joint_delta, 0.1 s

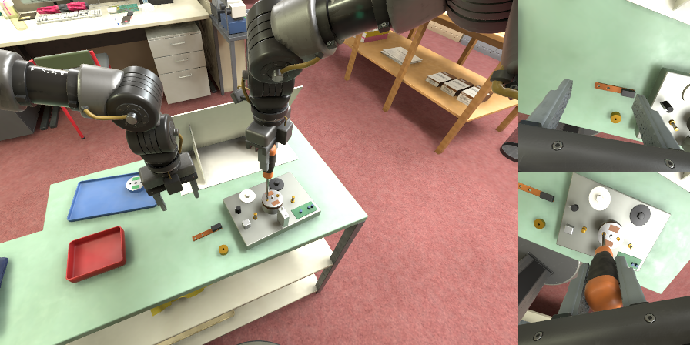R joints 121 -7 -128 88 -49 32 -57, 528 -5 232, 0 -1 -100, 89 -45 1, 29. L joints 102 29 -114 112 -69 3 20, 482 213 132, 0 0 -100, 49 -87 0, 72. Torso joints 716. Base. Camera 127 3 649, 66 2 -76, 3 -100 0

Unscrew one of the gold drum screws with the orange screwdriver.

R501503498504509497234471 L500500500499500501499500 B500500500
